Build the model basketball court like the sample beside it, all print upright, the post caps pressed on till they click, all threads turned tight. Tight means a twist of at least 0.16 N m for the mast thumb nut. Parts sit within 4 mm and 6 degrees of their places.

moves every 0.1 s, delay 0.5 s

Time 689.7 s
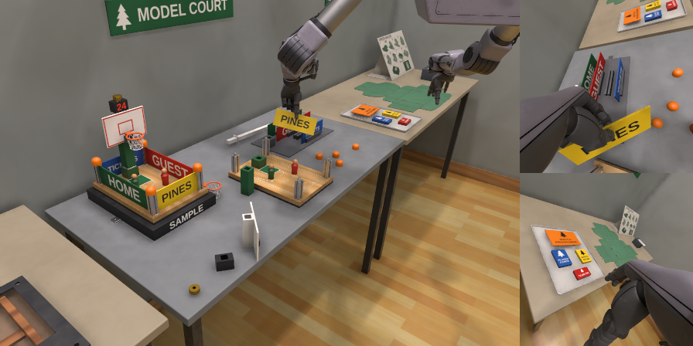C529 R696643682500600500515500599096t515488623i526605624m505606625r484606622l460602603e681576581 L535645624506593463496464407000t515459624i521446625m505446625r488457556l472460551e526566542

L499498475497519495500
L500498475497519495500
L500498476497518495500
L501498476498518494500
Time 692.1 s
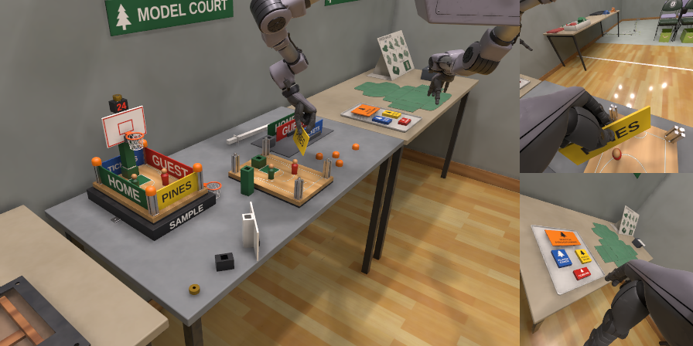C529 R696643682500600500515500599096t515488623i526605624m505606625r484606622l460602603e681576581 L537640575486590459402482495000t515459624i521446625m505446625r488457556l472460551e505537541

L504497482498516490500
L505497483499516490500
L505497483499516490500
L505498483498517490500
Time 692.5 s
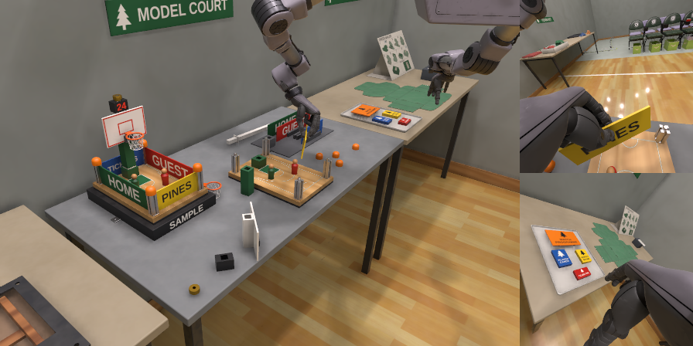C529 R696643682500600500515500599096t515488623i526605624m505606625r484606622l460602603e681576581 L539639566488591461402496520000t515459624i521446625m505446625r488457556l472460551e506538539

L505500484498516491500
L505508486499514492500t503478490i499515493m500511494
L504517488499512492500
L503521492499508495500
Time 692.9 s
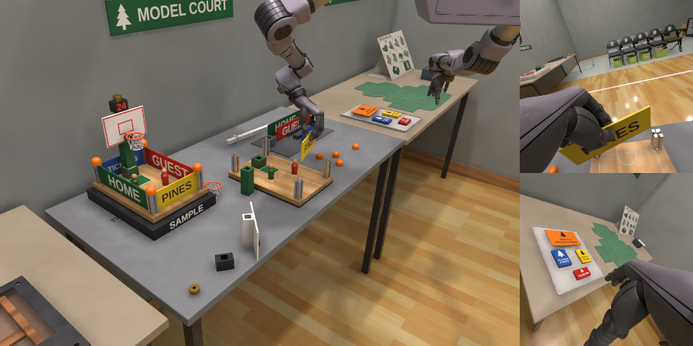C529 R696643682500600500515500599096t515488623i526605624m505606625r484606622l460602603e681576581 L542638559493592463410511543000t515459624i521446625m505446625r488457556l472460551e509541535

L502518497
L501510500
hold
L500500500500500500500
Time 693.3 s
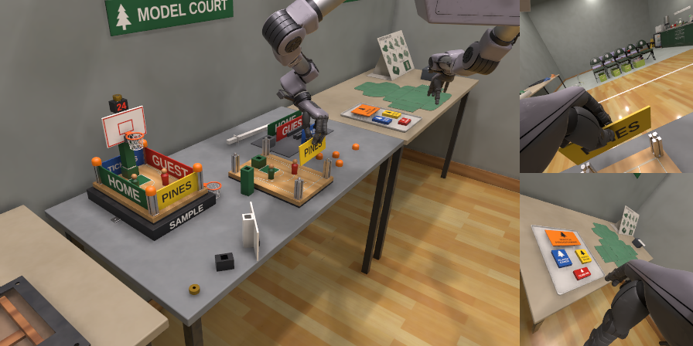C529 R696643682500600500515500599096t515488623i526605624m505606625r484606622l460602603e681576581 L544640553497593462424523561000t515460624i521446625m505446625r488457556l472460551e514549530

L500500500
hold
hold
L500503501500498501500
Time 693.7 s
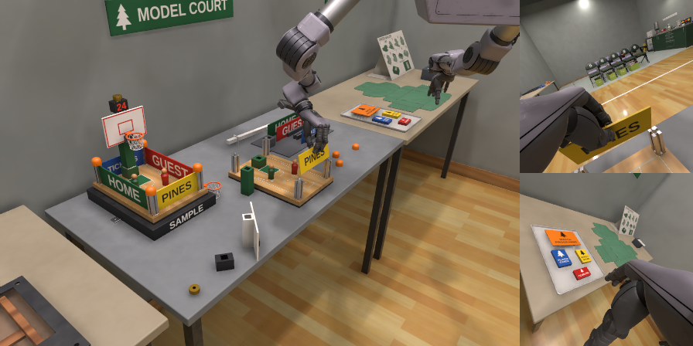C529 R696643682500600500515500599096t515488623i526605624m505606625r484606622l460602603e681576581 L545646551498592462428525565000t515460624i521446625m505447625r488457556l472460551e524559526

L501506501500496502500
L501508501
L501508500500499501500
L500508500
L500507500
L499505501
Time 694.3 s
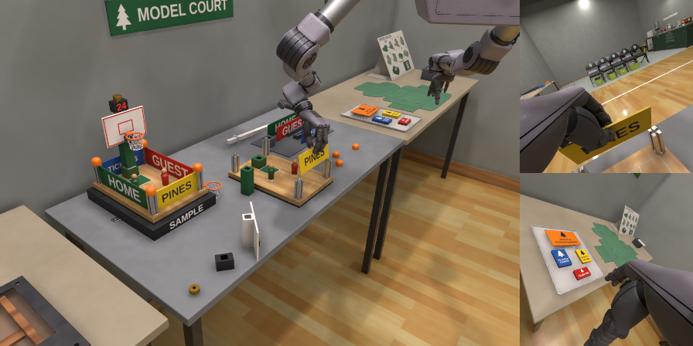C529 R696643682500600500515500599096t515488623i526605624m505606625r484606622l460602603e681576581 L545646551498592462427525564000t515460624i521446625m505447625r488457556l472460551e524559526

L498502502
L497500503
L497500502
L500501500502500502500
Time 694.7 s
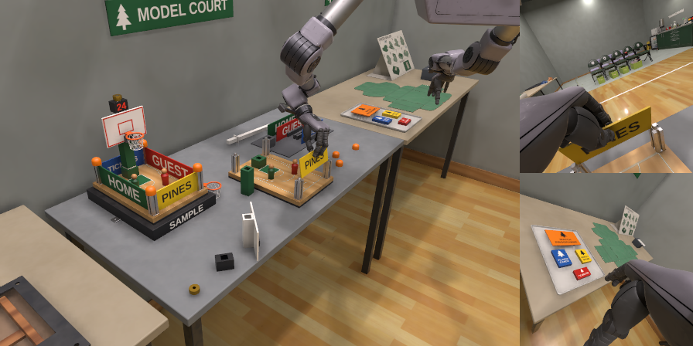C529 R696643682500600500515500599096t515488623i526605624m505606625r484606622l460602603e681576581 L545650551498592461425524562000t515460624i521446625m505447625r488457556l472460551e527562526

L503501497504500504500
L505503495505500505500
L505504496504500506500
L503503498503500504500
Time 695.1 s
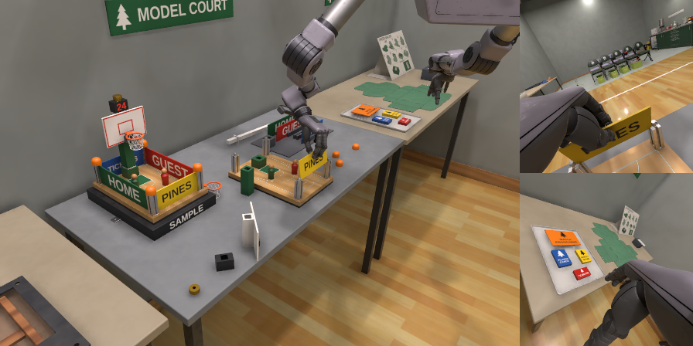C529 R696643682500600500515500599096t515488623i526605624m505606625r484606622l460602603e681576581 L544651552498592461425524562000t515460624i521446625m505447625r488457556l472460551e528563527

L501501499
hold
hold
hold
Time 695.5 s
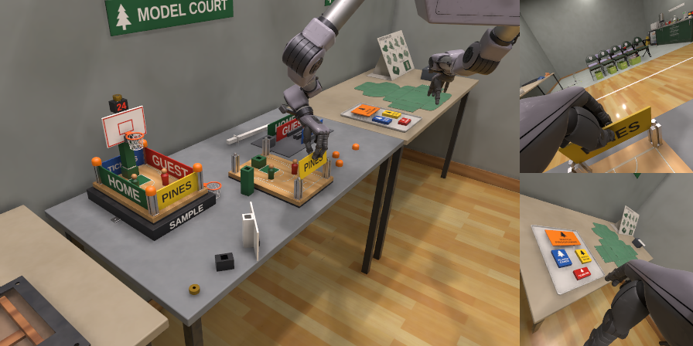C529 R696643682500600500515500599096t515488623i526605624m505606625r484606622l460602603e681576581 L545652551493594466424518563000t515460624i521446625m505447625r488457556l472460551e528562524

hold
L501504500501500502500
L502509499503500503500
L503518498503500503500
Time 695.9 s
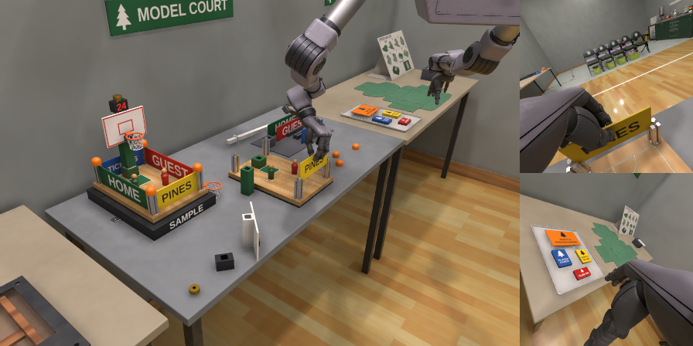C529 R696643682500600500515500599096t515488623i526605624m505606625r484606622l460602603e681576581 L545653551490594468424513563000t515460624i521446625m505447625r488457556l472460551e530563522

L502525498502500503500
L502528499502500502500
L501525500
L500517500
L500510500
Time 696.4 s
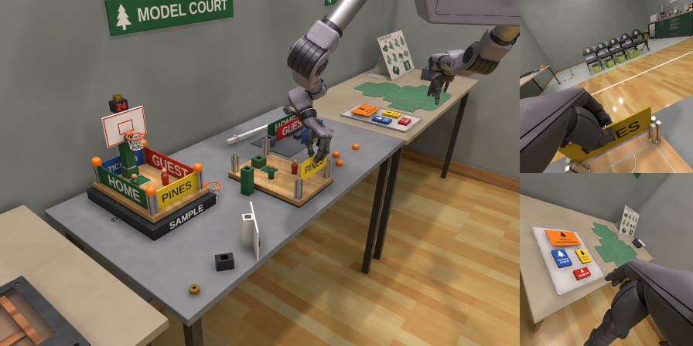C529 R696643682500600500515500599096t515488623i526605624m505606625r484606622l460602603e681576581 L546655551488595470424510564000t515460624i521447625m505447625r488457556l472460551e532564521

L500504500
hold
hold
hold
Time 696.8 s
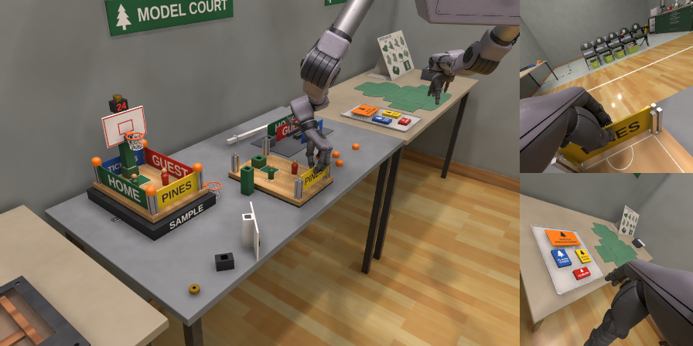C529 R696643682500600500515500599096t515488623i526605624m505606625r484606622l460602603e681576581 L546666550485595472423507564000t515460624i521446625m505447625r488457556l472460551e541571522

R507497496 Lt502489496i499507497m500505497
R515492491 L500500500t500501500i500501500m500501500
R528487484 Li500499500m500499500
R537481478
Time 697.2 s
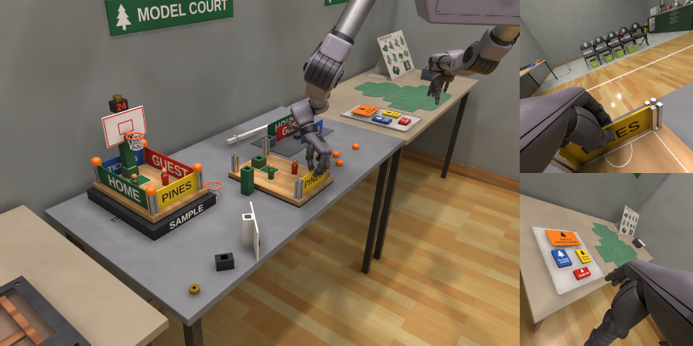C529 R696643682500600500515500599096t515488623i526605624m505606625r484606622l460602603e681576581 L546668550485595472423507564000t515460624i521446625m505447625r488457556l472460551e543573523

R538476473499500502500 Lt500500499i500499500m500499500
R533472470497499506500 L500499500t500501500i500499500m500499500
R521467467495498510500 L500492500t500505500i501495500m500495500
R508463465493497514500 L500482500t500503501i500497500m500497500r500501503l500501502
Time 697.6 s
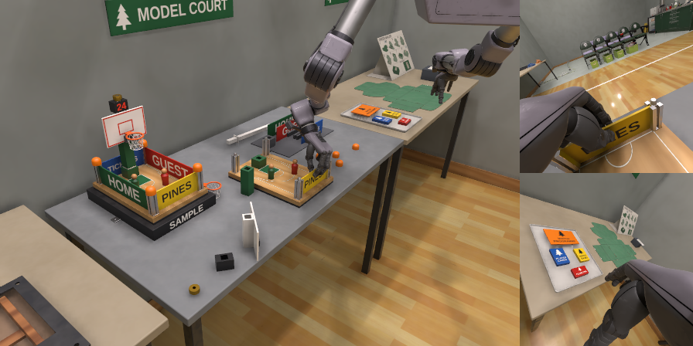C529 R700641679500600500516500599096t515488623i526605624m505606625r484606622l460602603e682577579 L546668550485595472423506564001t515461624i521446625m505446625r488457556l472460551e543573522

R497462464492497517500 L498468502500497502500t500505500i500495500m500495500r500502504l500502504
R494462465491497518500 L498459506501494504500t500505500i500495500m500495500r500502506l501502505
R493463467491497518500 L499469511501490507500r500501506l500501505
R493463466491496518500 L499483515501486510500r500501505l500501504
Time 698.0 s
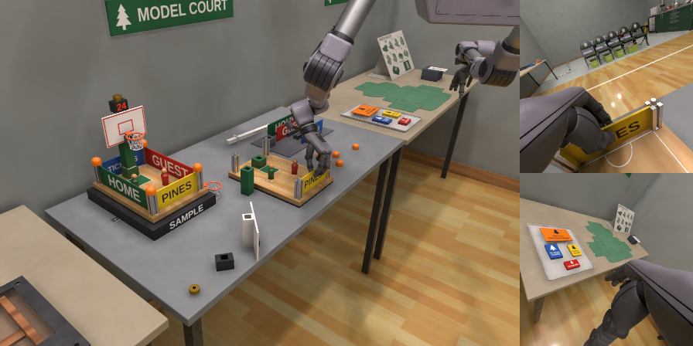C529 R715630668495600498515503599096t515488623i526605624m505606625r484606622l460602603e690583569 L546667550485595472423506564004t515463624i521444625m505444625r488457556l472460551e543572522

R494464466491496518500 L501496516502484510500r500500504
R493463466491497519500 L499501517502484511500l500500502
R493463465490497519500 L499503518503484511500r500500501l500500501
R493464466491497519500 L500503518503484511500
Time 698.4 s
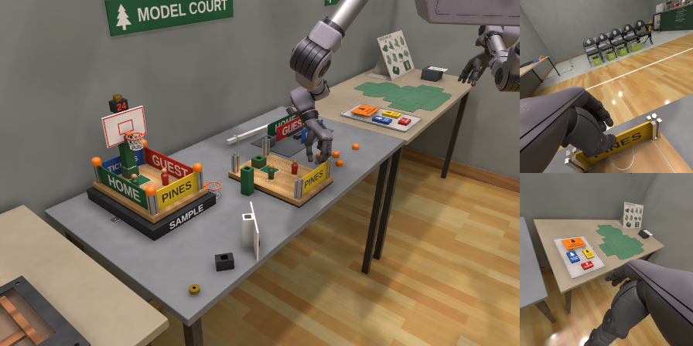C529 R713614652472595486508516598096t515488623i526605624m505606625r484606622l460602603e701586561 L546654552482594472420502559015t515468624i522438625m505438625r489459561l473462556e533564519

R492464465491497519500 L499502518503484510500
R493464466491498519500 L500502517502484510500
R493464466491498519500 L499502519503484510500
R494467469491498517500 L500503519503484510500
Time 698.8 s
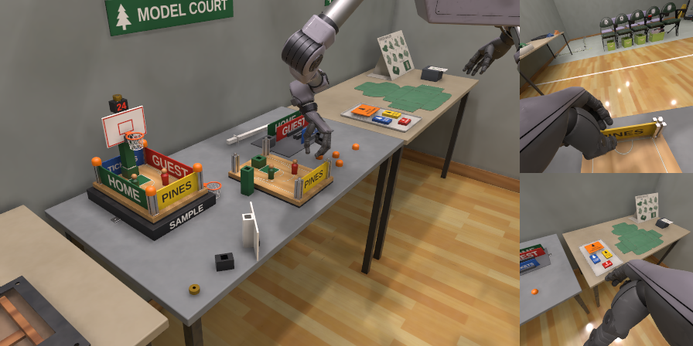C529 R710598637451583474497529596096t515488623i526605624m505606625r484606622l460602603e717584555 L545652559474592469409488540018t515470624i522436625m505437625r489460566l473462559e527560521

R494474476493498514500 L499502520503483510500
R497483486495499510500 L500502520503483509500
R499491494 L500502521503484509500
R500497499499501502500 L500502518503485508500
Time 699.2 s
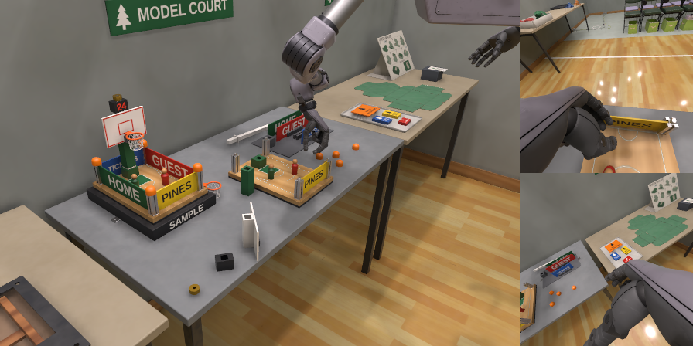C529 R706583622434565461484538591096t515488623i526605624m505606625r484606622l460602603e742575543 L544652566468588465405472517018t515470624i522436625m505437625r489460566l473462559e528561523

L501501512503490505500
L500500504
hold
hold
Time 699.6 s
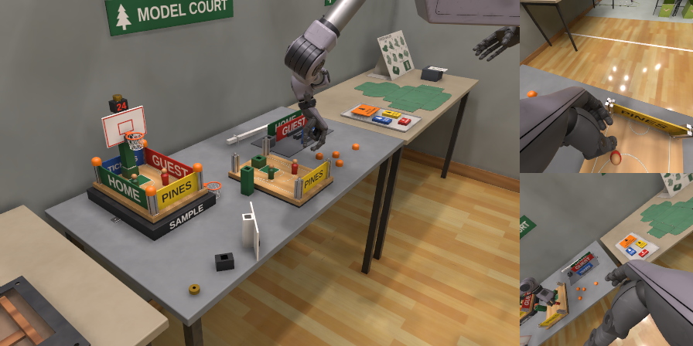C529 R704572612426549454474543587096t515488623i526605624m505606625r484606622l460602603e760560534 L544653575465585460409459492018t515470624i522436625m505437625r489460566l473462559e530564525

L500500508501493503500
L500501517502486506500
L501502523503483507500
L501502523504483508500
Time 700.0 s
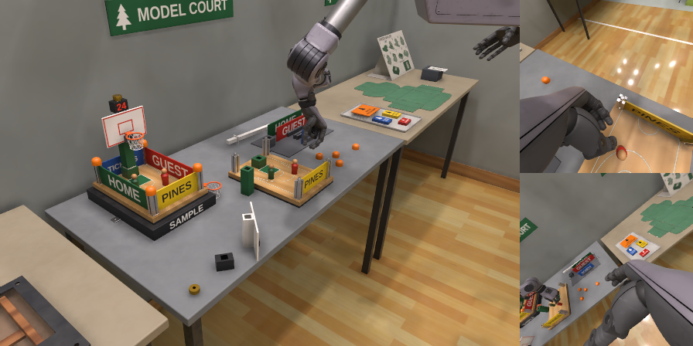C529 R704572612425548454475543587096t515488623i526605624m505606625r484606622l460602603e761559534 L544654579465584458414454480018t515470624i522436625m505437625r489460566l473462559e531566526

L501501522504483508500
L501501523505482507500
L502501524505483506500
L502501523505483506500
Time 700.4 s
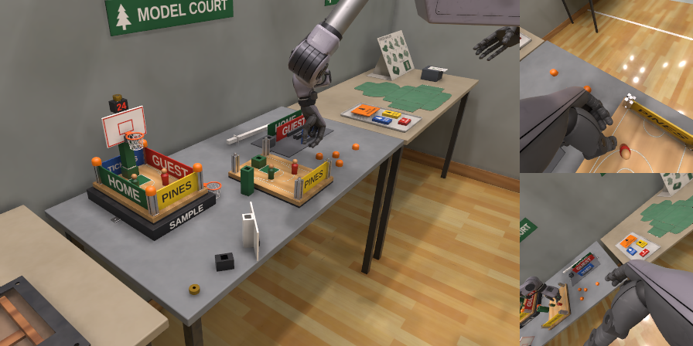C529 R704572613425548454475543587096t515488623i526605624m505606625r484606622l460602603e761559534 L544654583466583455420450468018t515470624i522436625m505437625r489460566l473462559e532567527

L502500523505483506500
L502500523505482506500
L503500524505482506500
L504501525506483505500
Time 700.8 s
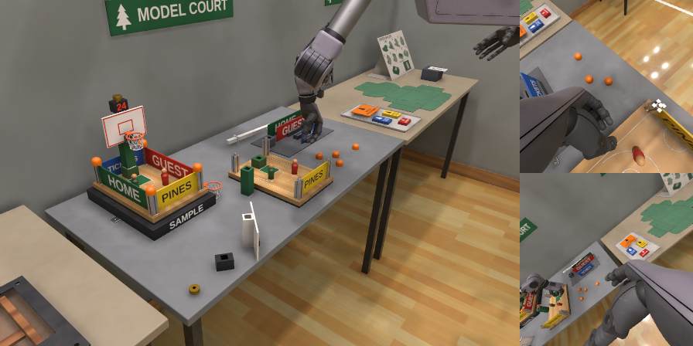C529 R704572613425548454475543587096t515488623i526605624m505606625r484606622l460602603e761559534 L545655593469582452437445446018t515470624i522436625m505437625r489460566l473462559e537572530

L503500525506483505500
L503500524506483505500
L503500525506483504500
L504500525507483504500
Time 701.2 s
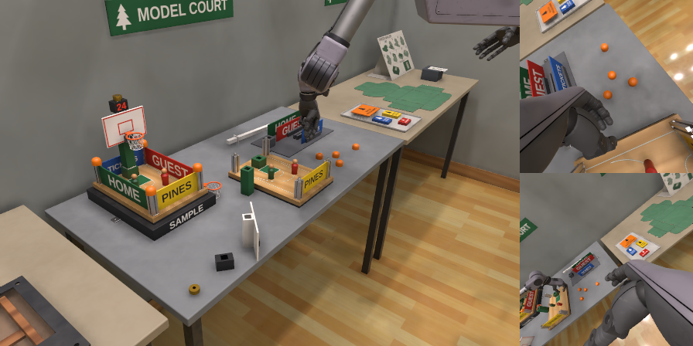C529 R704572613425548454475543587096t515488623i526605624m505606625r484606622l460602603e761559534 L546655603475583450459444428018t515470624i522436625m505437625r489460566l473462559e542576534

L504499526508482504500
L505499526508482504500
L505500526508483503500
L505500526508483503500
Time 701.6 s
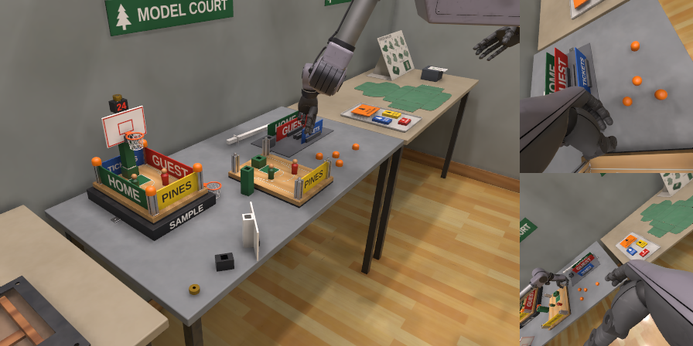C529 R704572613425548454475543587096t515488623i526605624m505606625r484606622l460602603e761559534 L547655614482586451483449416018t515470624i522436625m505437625r489460566l473462559e548580538

L505499526508483503500
L506499527509483503500
L507499527509483503500
L507499526509484502500
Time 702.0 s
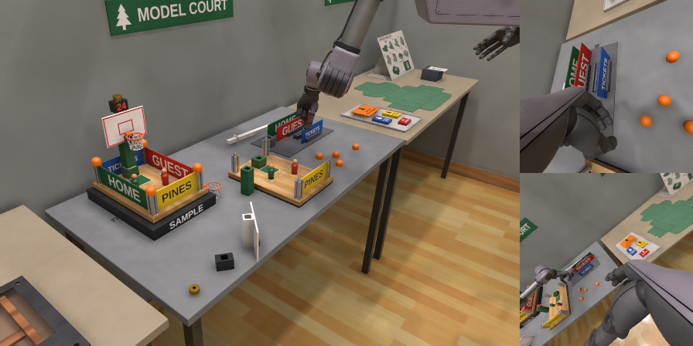C529 R704572613425548454475543587096t515488623i526605624m505606625r484606622l460602603e761559534 L549655625489590457508458410018t515470624i522436625m505437625r489460566l473462559e555584544

L507498528510483502500
L507499528511483502500
L507499527511484502500
L507499527511484502500
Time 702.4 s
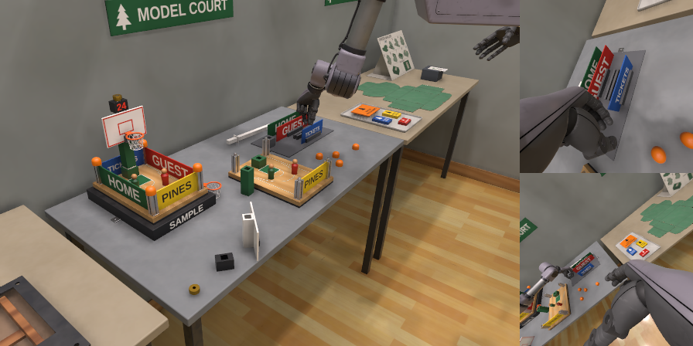C529 R704572613425548454475543587096t515488623i526605624m505606625r484606622l460602603e761559534 L551655637495594466533470410018t515470624i522436625m505437625r489460566l473462559e562587550

L508498528511484502500
L509500527511485501500
L508510523510487501500
L506520519508489501500
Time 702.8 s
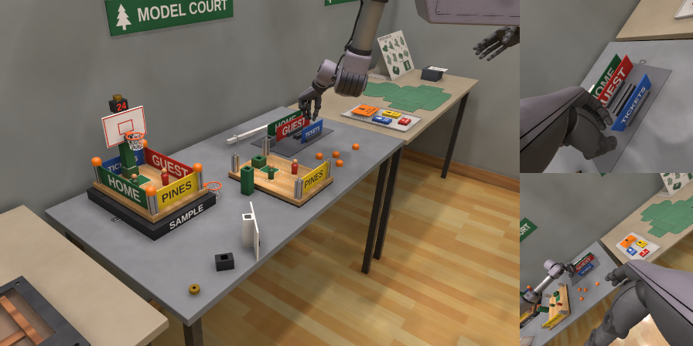C529 R704572613425548454475543587096t515488623i526605624m505606625r484606622l460602603e761559534 L554654649499598480555483418019t515470624i522436625m505437625r489460566l473462559e570588557

L504523511505493501500
L501519504
L500512500
hold
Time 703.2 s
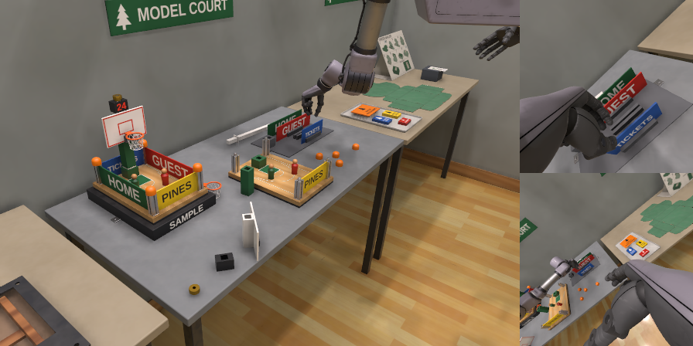C529 R704572613425548454475543587096t515488623i526605624m505606625r484606622l460602603e761559534 L557654661500600495572497431019t515470624i522436625m505437625r489460566l473462559e577589565

hold
hold
hold
hold
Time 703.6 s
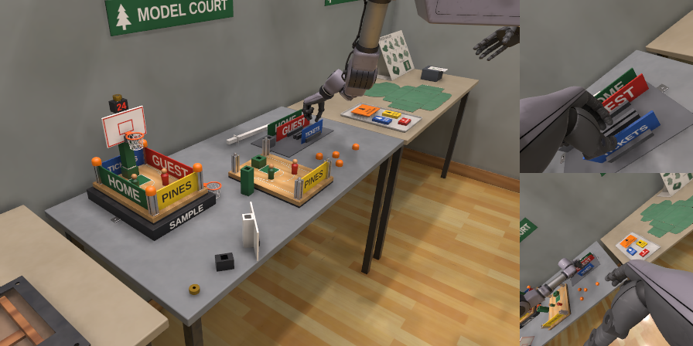C529 R704572613425548454475543587096t515488623i526605624m505606625r484606622l460602603e761559534 L559663665499600501578502437019t515470624i522436625m505437625r489460566l473462559e581587572

L499508500500500499500
L499517499499500499500t500499500i500502500m500501500
L500520499t500496500i500505500m500504500
L501517501
L501511500t500498500i500501500m500501500
Lt501494499i500503499m500503499
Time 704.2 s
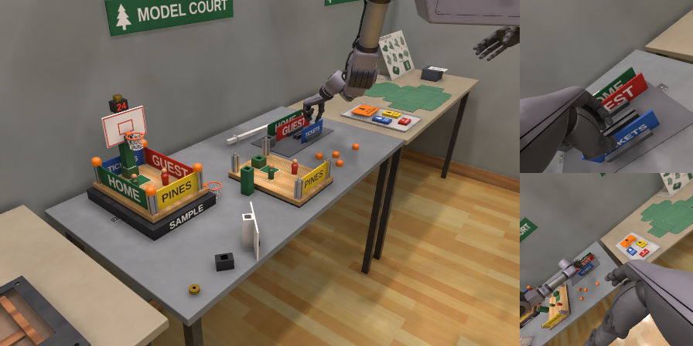C529 R704572613425548454475543587096t515488623i526605624m505606625r484606622l460602603e761559534 L559664665499600501578502437019t515470624i522436625m505437625r489460566l473462559e581587573

Lt500500501i500501500m500501500
Lt500499500m500501500
Lt501492498i500505499m500504499r500500499l500500498
Lt500498500i500502500m500502500r500500501l500500501
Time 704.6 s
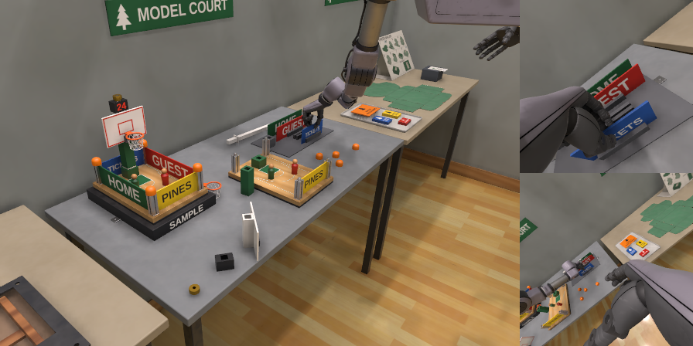C529 R704572613425548455475543587096t515488623i526605624m505606625r484606622l460602603e761559534 L559672665499600500578500437011t515467624i522441625m505440625r489460566l473462559e582586577

Lt500497500i500504500m500504500l500500501
Lt499504501i500498500m500503501r500500501l500500501
Lm500504500
Li500498500m500504500
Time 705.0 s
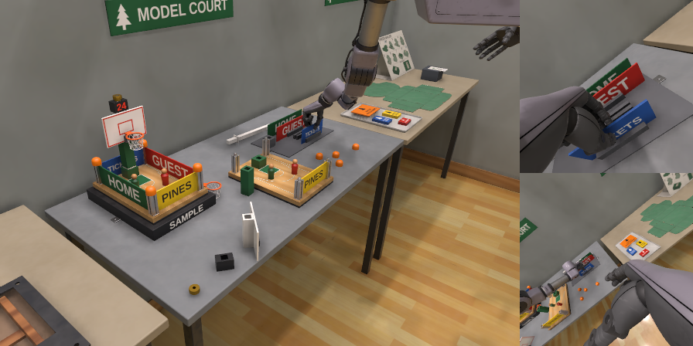C529 R704572613425548454475543587096t515488623i526605624m505606625r484606622l460602603e761559534 L559672665499600500578501437009t515465624i521442625m505441625r489460566l473462559e582586577

Lt501494499i500503500m500502499r500500499
Lt502484495i499508498m500505497r500500497l500500498
Lt503475490i499512495m500509494
L500499500i499511495m500512493r500500497l500500497
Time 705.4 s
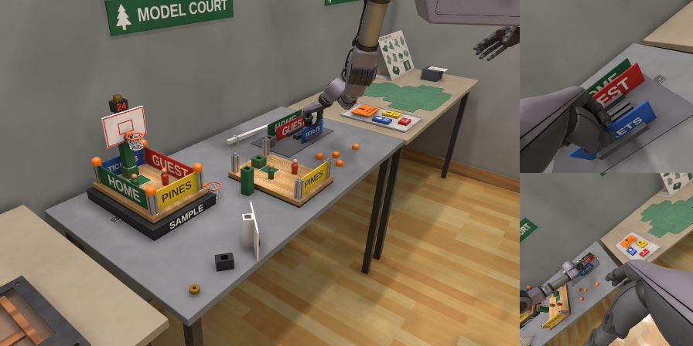C529 R704572613425548454475543587096t515488623i526605624m505606625r484606622l460602603e761559534 L559672665499600500578501437004t515463624i521444625m505445625r489460566l473462560e582586577

L500492501t503478490m500513493r500500497
L499484500t503479491l500500498
L499473501500501500500r500500497l500500498
L497464500500503500500r500500497l500500498
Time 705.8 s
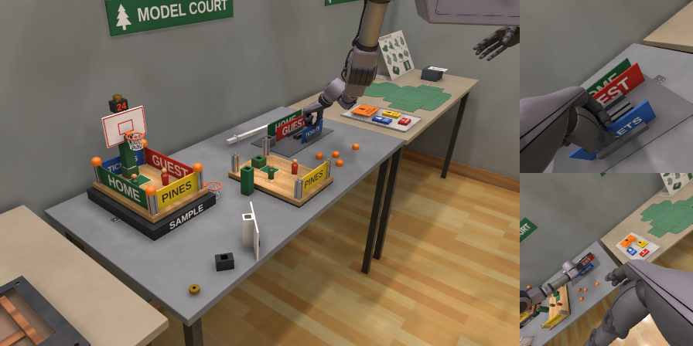C529 R704572613425548454475543587096t515488623i526605624m505606625r484606622l460602603e761559534 L559672665499600500578500437000t515461624i521446625m505446625r489460565l473462559e582586577

L493456502500507500500
L489452501500511500500i499511496m500511494r500499497l500499498
L486448502500513500500
L486448502500514500500
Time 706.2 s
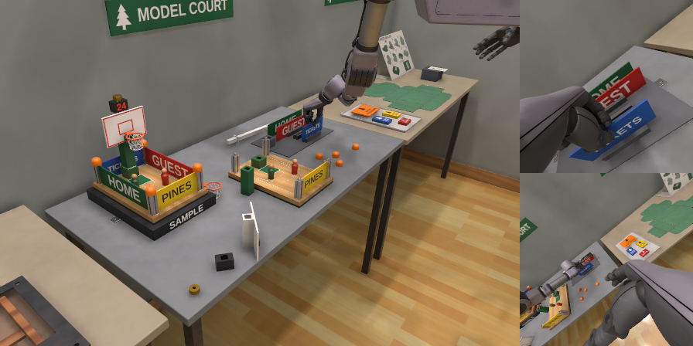C529 R704572613425548454475543587096t515488623i526605624m505606625r484606622l460602603e761559534 L558667665499600500578501437000t515460623i521446624m505447625r489460561l473462556e581587575

R500500500 L487450503500514500500t502479491r500499499l500499498
L488454502499512500500
L491465501499509500500
L493476501500507500500
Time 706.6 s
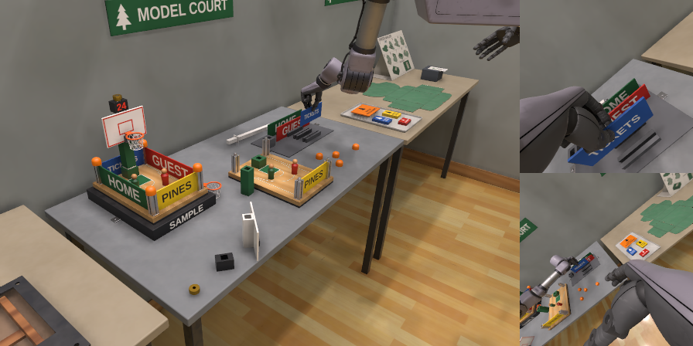C529 R704572613425548454475543587096t515488623i526605624m505606625r484606622l460602603e761559534 L555648665500600501570501428000t515460623i521446625m505448624r488459558l473462554e577588567

L497489500
hold
hold
L500500501
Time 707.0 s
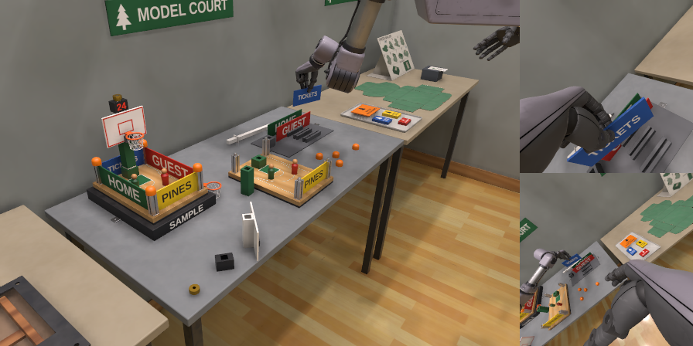C529 R704572613425548455475543587096t515488623i526605624m505606625r484606622l460602603e761558534 L550628666499600500555501416000t515460623i521446625m505448624r488458556l472461552e565587564

hold
B502499504
B507496510
B512492518
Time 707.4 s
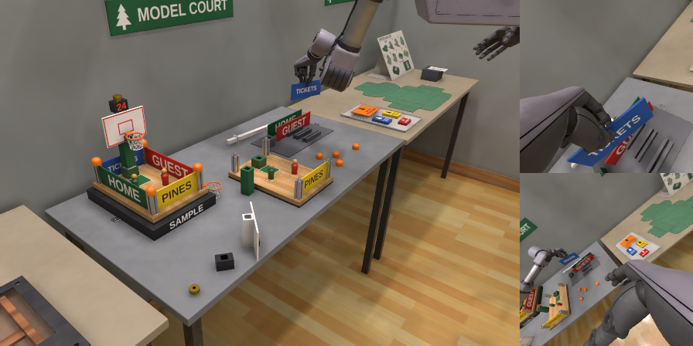C529 R704572613425548454475543587096t515488623i526605624m505606625r484606622l460602603e761558534 L549624666500600500551501414000t515460623i521446625m505448624r488458556l472461551e560585563

B518488526
B523485533
B528482540
B533479548
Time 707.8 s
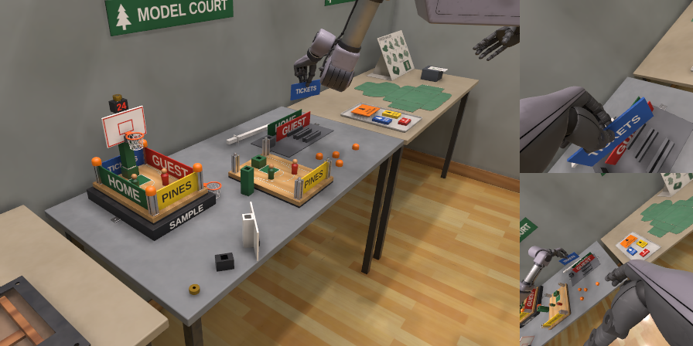C529 R703572613426548454474543587096t515488623i526605624m505606625r484606622l460602603e761558534 L548624666499600500552501415000t515460623i521446625m505448624r488458556l472461551e560585564

B537477553
B542475560
B546474564
B549472569
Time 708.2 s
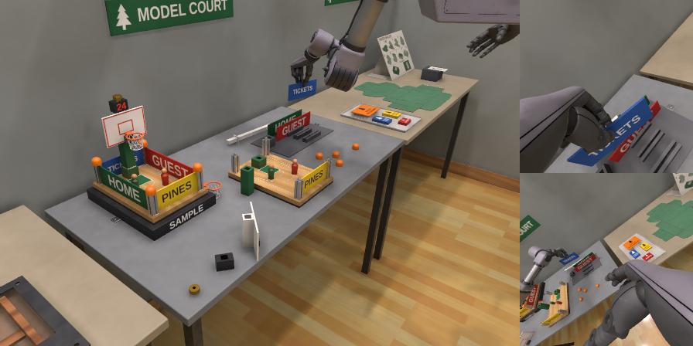C529 R703572626430548448467543584096t515488623i526605624m505606625r484606622l460602603e766558549 L544624666500600500559501419000t515460623i521446625m505448624r488458556l472461551e564585564

B551470572
B554468577
Lt501479491i499512494r500499499l500499499 B558467582
B559467582
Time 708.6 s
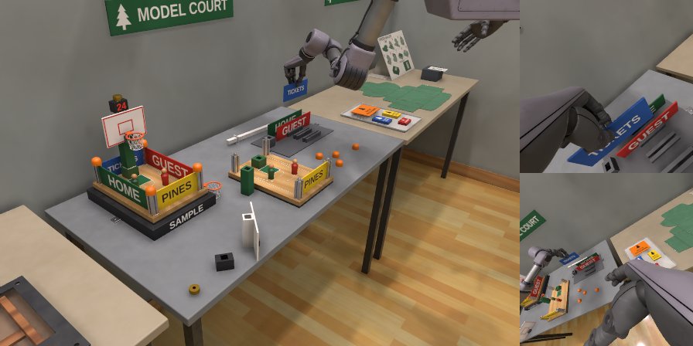C529 R699572650439548437454543578096t515488623i526605624m505606625r484606622l460602603e774559583 L536624664500600500571501430000t515460623i521446625m505448624r488458556l472461551e571585567

B560466585
B560466584
B560466585
B561466585
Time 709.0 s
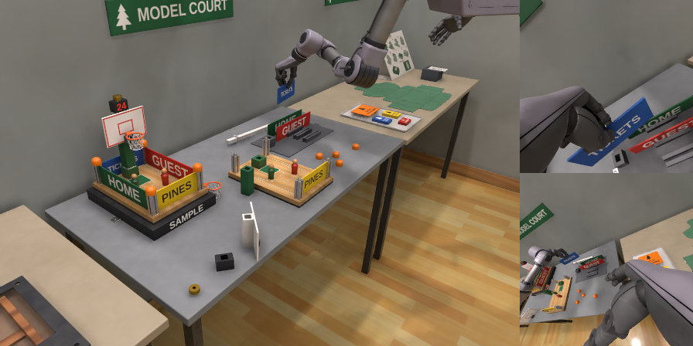C529 R688572682454548425438543566096t515488623i526605624m505606625r484606622l460602603e775559631 L526624659500600500585501447000t515460623i521446625m505448624r488458556l472461551e581585572

B561465586
B558466582
B556468579
B555469577
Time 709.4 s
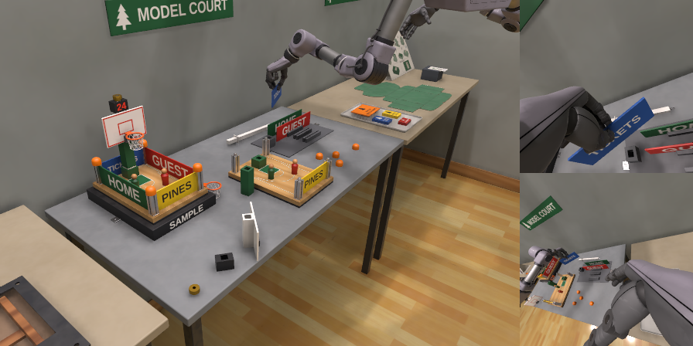C529 R667572714474548416423543548096t515488623i526605624m505606625r484606622l460602603e764559686 L515624651500600500595500470000t515460623i521446624m505447624r488457555l472460550e590585580

B553470574
B549471570
B545473564
B541475558
